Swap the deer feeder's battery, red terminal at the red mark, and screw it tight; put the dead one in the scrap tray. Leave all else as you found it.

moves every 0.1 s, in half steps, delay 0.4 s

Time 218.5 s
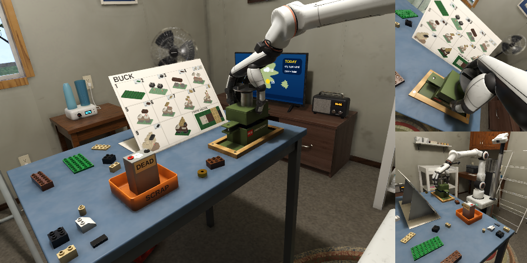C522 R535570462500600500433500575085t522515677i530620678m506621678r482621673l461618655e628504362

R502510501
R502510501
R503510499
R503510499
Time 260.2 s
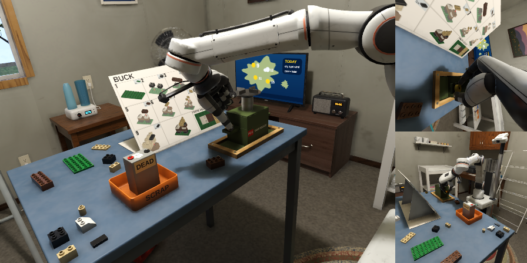C522 R517578447551586504491500600014t521543676i522591678m509563589r486560579l469559572e589515376

R511500494500426506500m500499509l500499505
R510498495500442506500m500501506r500499506l500500502
R510500497499452504500m500501505r500500503l500500502
R510500497499454504500m500500503r500500503
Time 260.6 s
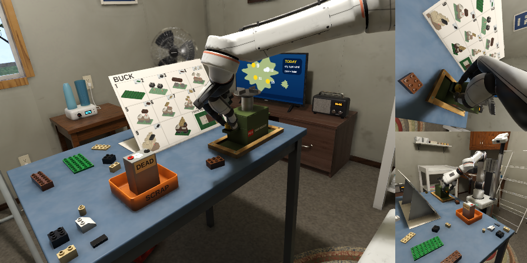C522 R517578447544586528444501583016t521541676i522592678m509564592r486559583l469558575e611506368

R507500498499454504500m500500503l501500502
R506498500499458504500m500500503l501500502
R507498503499462502500
R508502501499464502500l500499502
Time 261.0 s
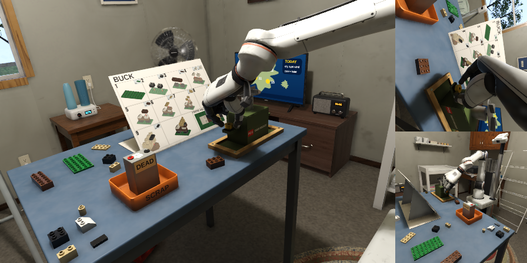C522 R518578446524586545411501546017t521541676i522594678m509563600r486557591l469557580e627504362

R506500500499466502500
R504500501499474502500
hold
hold
